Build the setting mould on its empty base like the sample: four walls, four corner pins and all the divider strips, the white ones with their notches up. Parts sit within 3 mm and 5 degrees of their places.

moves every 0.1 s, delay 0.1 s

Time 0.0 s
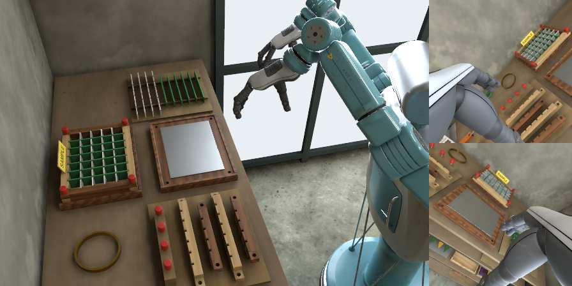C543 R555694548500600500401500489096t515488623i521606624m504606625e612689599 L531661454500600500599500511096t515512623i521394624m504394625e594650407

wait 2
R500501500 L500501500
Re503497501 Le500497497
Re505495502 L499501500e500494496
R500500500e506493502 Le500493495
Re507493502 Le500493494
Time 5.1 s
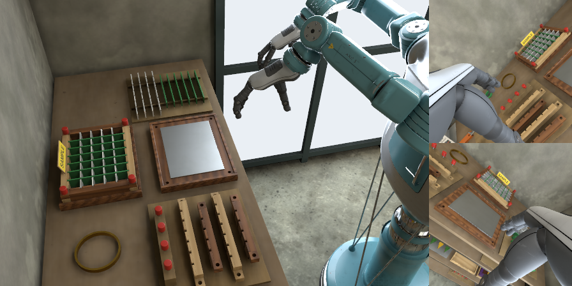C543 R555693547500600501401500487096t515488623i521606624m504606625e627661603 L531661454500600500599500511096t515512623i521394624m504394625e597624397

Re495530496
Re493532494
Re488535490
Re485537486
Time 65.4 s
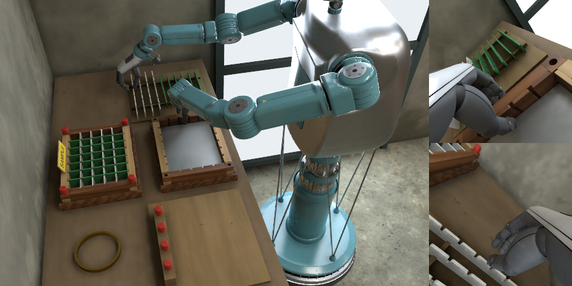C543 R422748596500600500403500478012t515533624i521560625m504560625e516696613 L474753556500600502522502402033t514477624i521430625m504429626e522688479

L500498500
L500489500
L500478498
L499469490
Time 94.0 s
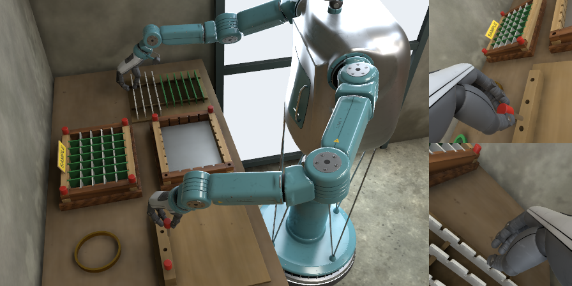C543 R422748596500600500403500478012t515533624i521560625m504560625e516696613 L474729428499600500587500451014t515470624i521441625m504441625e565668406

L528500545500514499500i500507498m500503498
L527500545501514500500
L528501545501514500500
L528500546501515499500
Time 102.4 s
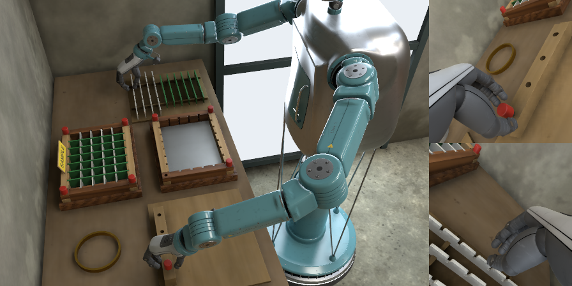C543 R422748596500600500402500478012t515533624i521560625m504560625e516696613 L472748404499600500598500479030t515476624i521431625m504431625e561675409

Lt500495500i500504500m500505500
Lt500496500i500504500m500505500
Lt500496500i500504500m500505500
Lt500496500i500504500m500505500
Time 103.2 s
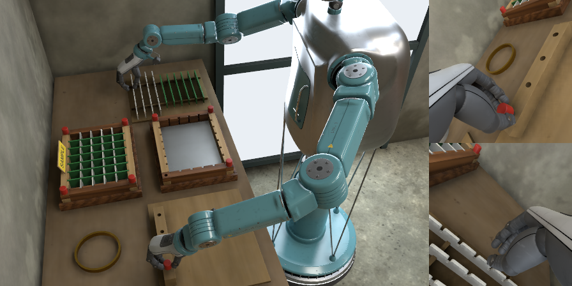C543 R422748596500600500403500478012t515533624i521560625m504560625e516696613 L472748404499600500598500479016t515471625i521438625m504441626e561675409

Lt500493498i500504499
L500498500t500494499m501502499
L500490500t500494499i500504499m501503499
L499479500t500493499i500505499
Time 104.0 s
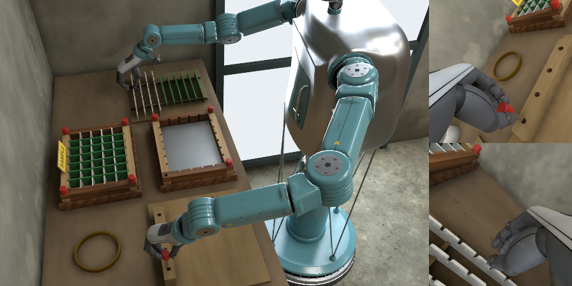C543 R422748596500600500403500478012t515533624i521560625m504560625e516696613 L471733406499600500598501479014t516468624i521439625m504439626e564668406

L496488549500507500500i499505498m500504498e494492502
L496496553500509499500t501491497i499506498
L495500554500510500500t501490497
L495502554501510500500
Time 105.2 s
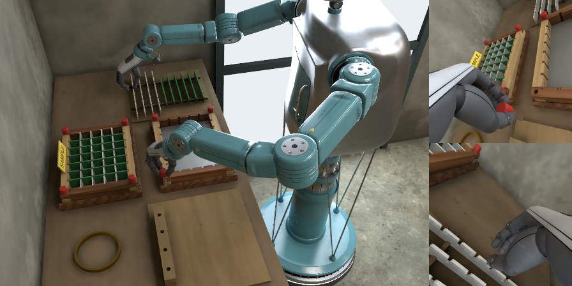C543 R422748596500600500403500478012t515533624i521560625m504560625e516696613 L466729470500600500583500444013t516468624i521439625m504440625e545667418

L498508529e485501514
L499512518
L499509508
hold
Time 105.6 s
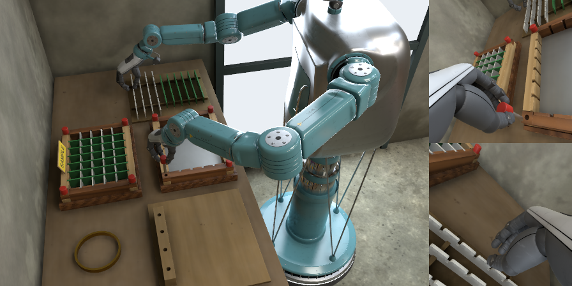C543 R421748596500600500403500478012t515533624i521560625m504560625e516696613 L464732483500600500580500440013t516468624i521439625m504440625e538669424

hold
hold
L502504500502501502500
L503507500504501503500
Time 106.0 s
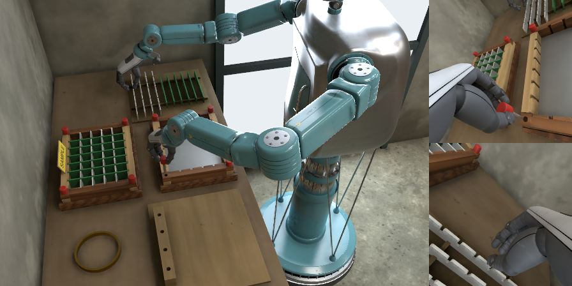C543 R421748596500600500403500478012t515533624i521560625m504560625e516696613 L464733484499600501580501440013t516468624i521439625m504440625e538669424

L502507499
L500506499
L500506500
L500506500
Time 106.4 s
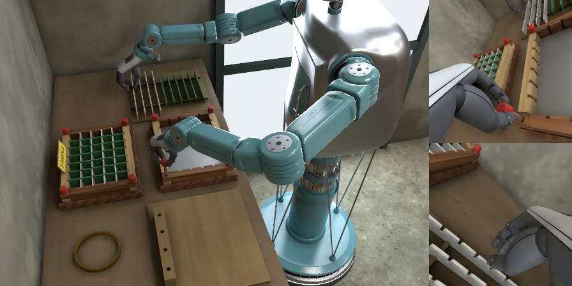C543 R422748596500600500403500478012t515533624i521560625m504560625e516696613 L465736484497600503580504440013t516468624i521439625m504440625e540671423

L500508500
L500512500
L501515500
L501516500
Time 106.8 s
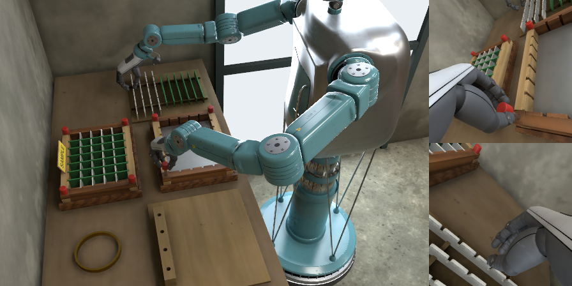C543 R422748596500600500403500478012t515533624i521560625m504560625e516696613 L465740483497600503580504440013t516468624i521439625m504440625e539673424

L500515500
L500513500
L500510501
L500508500
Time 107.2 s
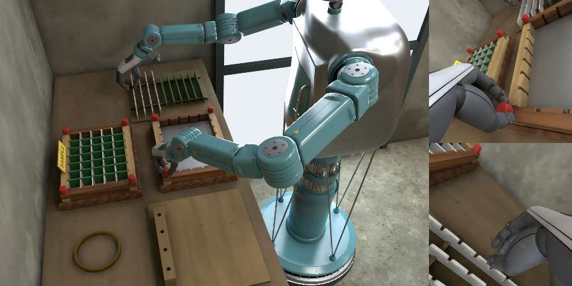C543 R422748596500600500403500478012t515533624i521560625m504560625e516696613 L465746484497600503580504440013t516468624i521439625m504440625e539677425

L500505500
hold
hold
R503503500500499500500 Lt501492498m500503499
R505507500 Lt501494499i499504499m500502500
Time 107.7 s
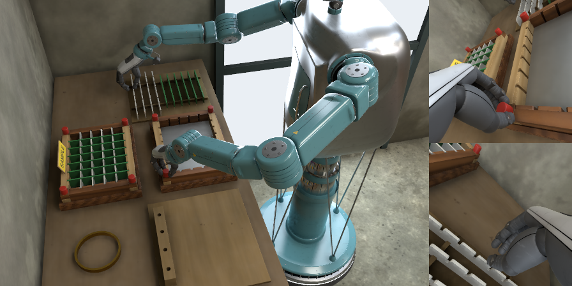C543 R422748596500600500403500478012t515533624i521560625m504560625e516696613 L465747484497600503580504440013t516468624i521440625m504440625e539677425

R504512501 Lt501495499i499503499
R501514501 Lt501496499m500501499
R500516500 Li500502499
R500514499 Lt501497499
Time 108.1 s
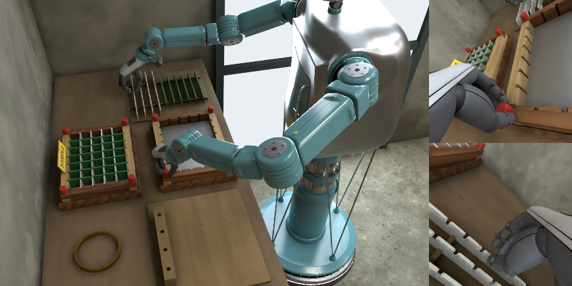C543 R423753596500600500403500477012t515533624i521560625m504560625e517698612 L465747484497600503580504440014t516468624i521439625m504439625e539677425

R500508499 Lm500501500
Lt500498500i500502500
hold
Rt500502500i500498500m500497500 Lt500498500i500501500
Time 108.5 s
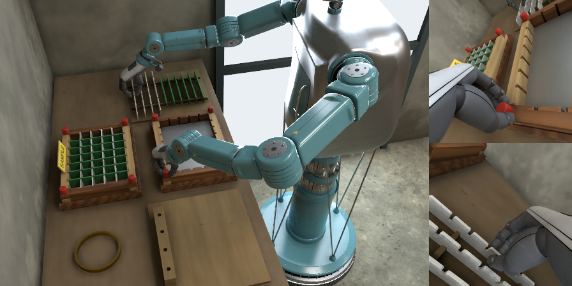C543 R423756596500600500403500477012t515533624i521560625m504560625e517698612 L465747484497600503580504440015t516469624i521438625m504439625e539677425

Rt500505500i500496500m500495500 Lt500499500m500501500
Ri500496500m500495500 Lt500500499i500500499m500499500
Rt500504500i500495500m500495500 Lt500501500i500499500m500498500
Rt500504500i500495500m500495500 Lt500502500i500498500m500497500
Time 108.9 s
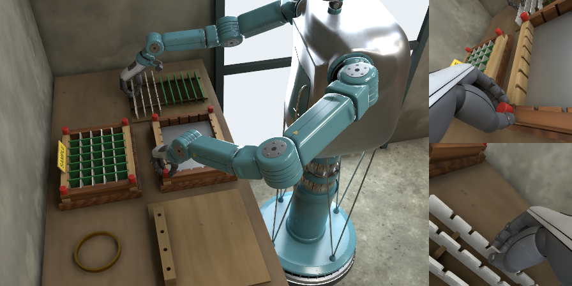C543 R423756596500600500403500477004t515537624i521556625m504556625e517698611 L465747484497600503580504440016t516469624i521438625m504438626e539677425

Rt500499500i500495500m500498500 Lt500503500i500497500m500497500
Rt500502499i499499499m500499499 Lt500507500i500494500m500493500
Lt500510500i500493500m500493500
Ri500501499 Lt500507500
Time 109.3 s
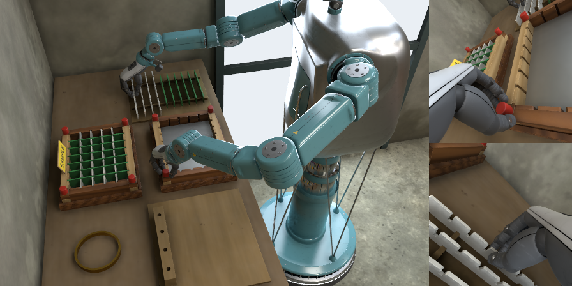C543 R423756596500600500403500477002t515537624i521554625m504554625e517698612 L465747484497600503580504440029t515475624i521432625m504431626e539677425

Lt500502500
R500499500 L500498500
R500490500 L500489500
R500478500 L501479499
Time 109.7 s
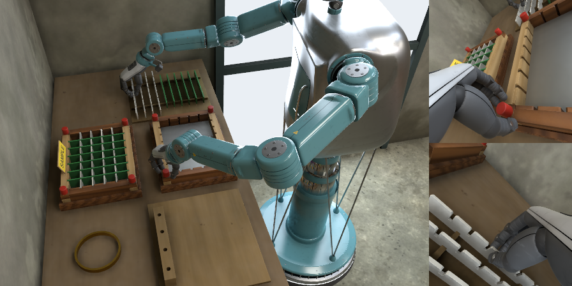C543 R423755596500600500403500477002t515537624i521555625m504554625e517698612 L465746484497600503580504440033t515478624i521429625m504429626e539676425

R501466499 L506469495e507482489
R505459495 L512465489e513480484
R516462484 L522472479e523483477
R527471474 L531484471
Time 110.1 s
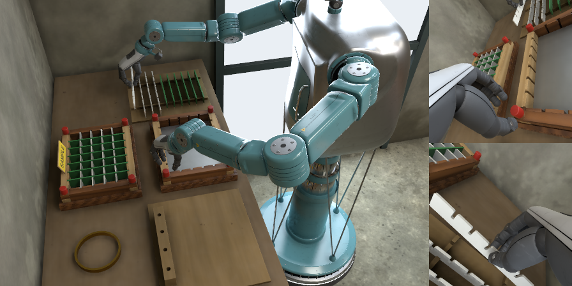C543 R426739593500600500403500477002t515537624i521555625m504554625e518698617 L470733479497600503580504440033t515477624i521429625m504429626e545669418

R534484466 L536493467499500499500
R537494463500500500500 L536497466
R538500462 L537500466499500498500
R538500461501499500500 L537501466499500498500
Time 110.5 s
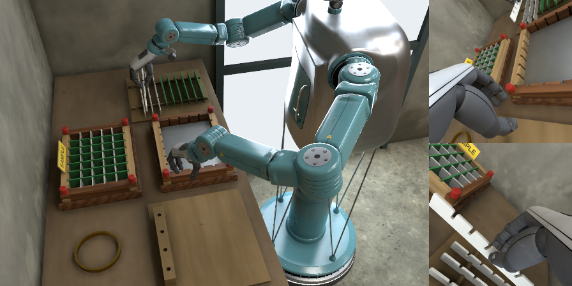C543 R441735579499600500403499477002t515537624i521555625m504554625e525706620 L486731465498600502580503440033t515477624i521429625m504429626e562667407

R538500461 L536501466
R538500461500499500500e509513494 L534500467499500499500
R538500462 L531500471
R538500462500499500500 L527500476499500498500
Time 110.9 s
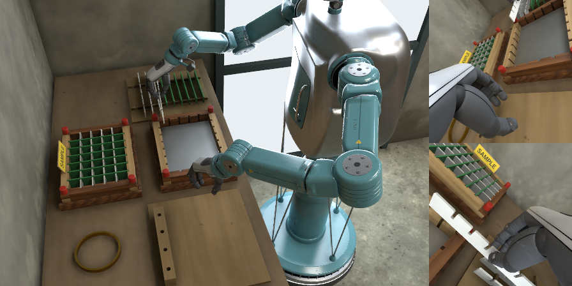C543 R457735562498600501403499476002t515537624i521555625m504554625e529712617 L500731451499600501580501440033t515477624i521429625m504429626e580665402

R538500461 L521500481
R538501462501499500500 L515500485
R537500462 L508501491
R537500462
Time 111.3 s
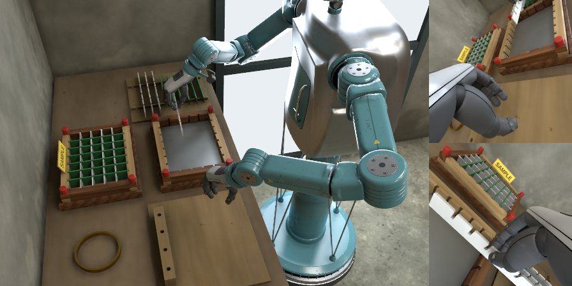C543 R471735548498600502403498475002t515537624i521555625m504554625e531716611 L507731445500600500580500440033t515477624i521429625m504429626e587664401

R537500461e503507475 L500500500
R537501462501499500500e497500480
R534502466e497499481
R528505472
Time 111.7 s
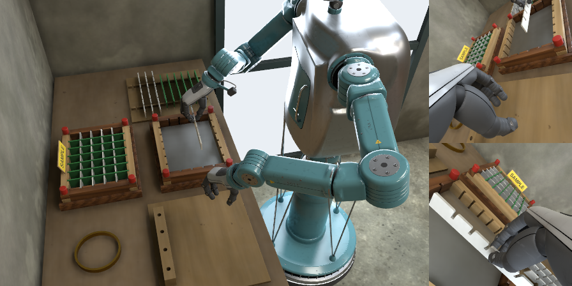C543 R489736531497600503403498474002t515537624i521555625m504554625e532719599 L507731445500600500580500440033t515477624i521429625m504429626e588664401

R519512481
R511516489
R505511495
hold
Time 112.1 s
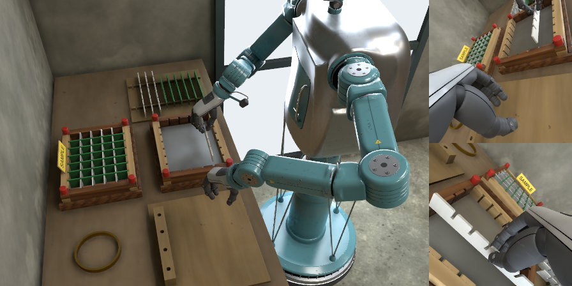C543 R495740525498600503403499474002t515537624i521555625m504554625e535721596 L507731445500600500580500440033t515477624i521429625m504429626e588664401

R500501500
hold
hold
R500503501500499503500
R501506501500499505500
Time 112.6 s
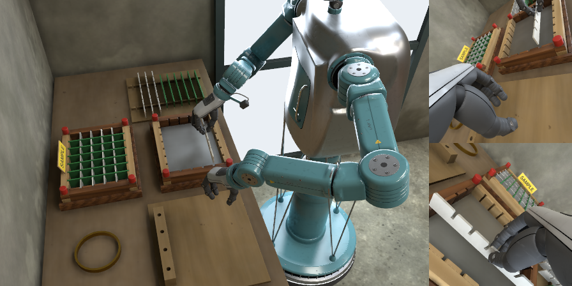C543 R495741525496600503404497473002t515537624i521555625m504554625e535722596 L507731445500600500580500440033t515477624i521429625m504429626e588664401

R501507501500499504500
R500507499
R500506498
R501503498
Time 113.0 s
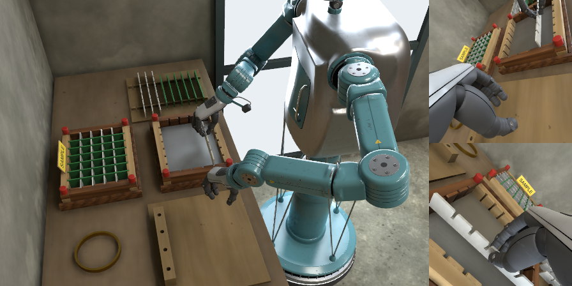C543 R495744525493600503404494472002t515537624i521555625m504554625e537723598 L507731445500600500580500440033t515477624i521429625m504429626e588664401

R501503499499500500500
R500505500498500500500
R499509502498500499500
R499512502498500499500
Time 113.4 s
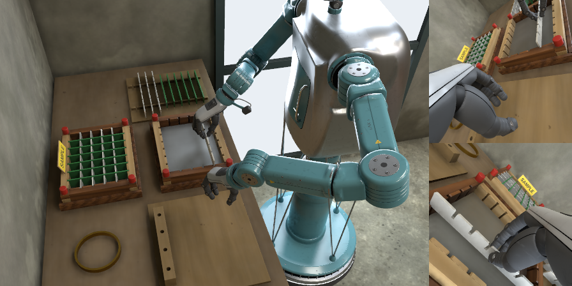C543 R495746525493600501404494472002t515537624i521555625m504554625e538723599 L507731445500600500580500440033t515477624i521429625m504429626e588664401

R500513501
R500512500
R500509500
R500506500
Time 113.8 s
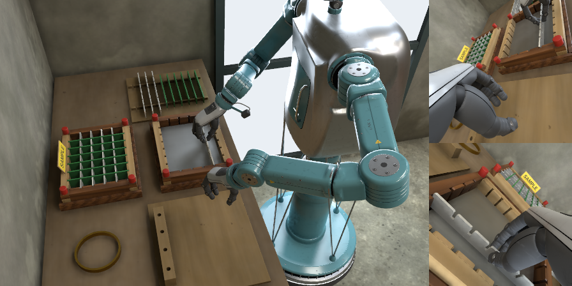C543 R495751525494600500404494473002t515537624i521555625m504554625e540725600 L507731445500600500580500440033t515477624i521429625m504429626e588664401

R500503500
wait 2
Rt500501500
Rt500499500i500499500m500499500
Ri500501500m500501500
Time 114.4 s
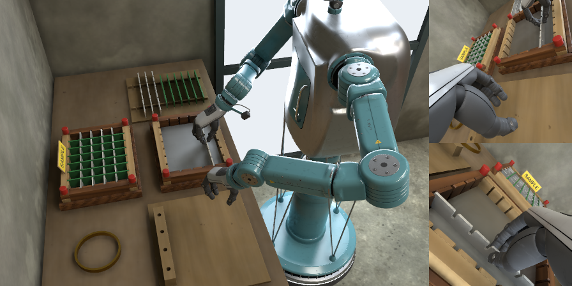C543 R495752525494600500404494473002t515537624i521555625m504554625e540725600 L507731445500600500580500440033t515477624i521429625m504429626e588664401

Rt500498500i500502500m500502500
Rt500498500i500503500m500503500
Rt500497500i500504500m500504500
Rm500505500
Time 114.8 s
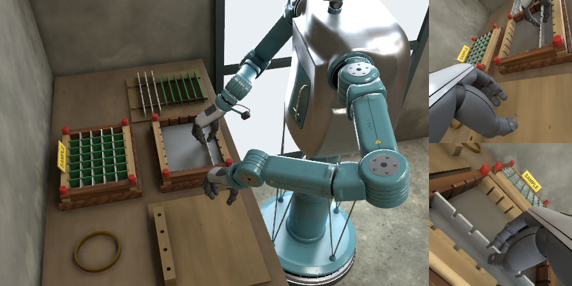C543 R495752525494600500404494473007t515535624i521558625m504557625e540725600 L507731445500600500580500440033t515477624i521429625m504429626e588664401

Ri500503500
hold
hold
R500494500
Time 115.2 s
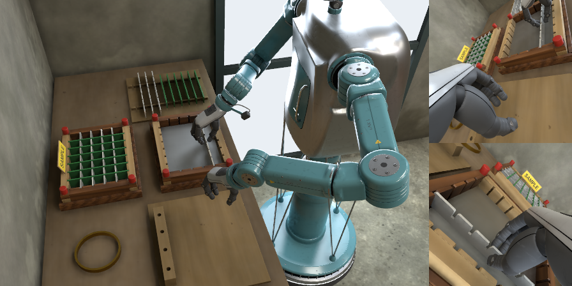C543 R495752525494600500404494473012t515533624i521560625m504560625e540725600 L507731445500600500580500440033t515477624i521429625m504429626e588664401

R500483500e492495499
R495473505
R487467514
R478472525500501500500
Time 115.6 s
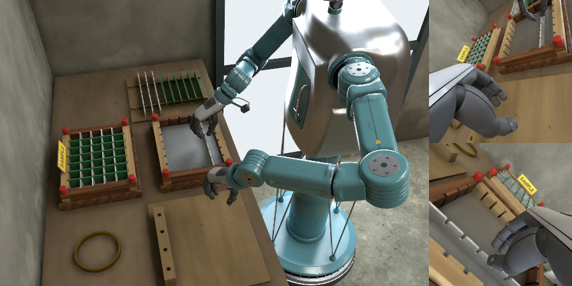C543 R493744526494600500404494472012t515533624i521560625m504560625e537723600 L507731445500600500580500440033t515477624i521429625m504429626e588664401

R470484535
R466494540500501499500
R464499541
R464500541500501499500
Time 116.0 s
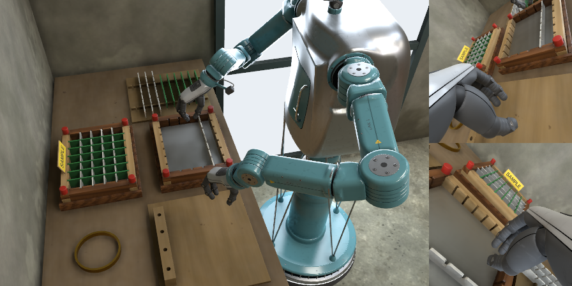C543 R481738541495600499404495474012t515533624i521560625m504560625e533719609 L507731445500600500580500440033t515477624i521429625m504429626e588664401

R464500541500501499500e495486527
R464500541500501499500e494485525
R464500541500501499500
R464500541500501499500
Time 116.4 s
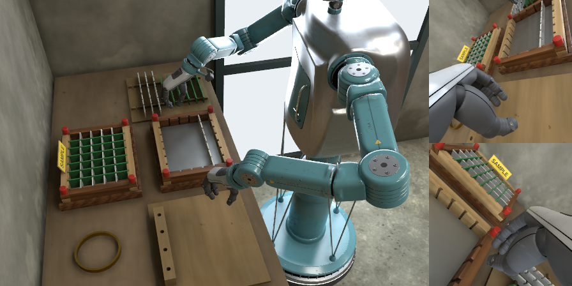C543 R465738558496600500403496475012t515533624i521560625m504560625e531713620 L507731445500600500580500440033t515477624i521429625m504429626e588664401

R464500541500501499500
R464500541500501499500
R464500541500501499500
R464500541500501499500
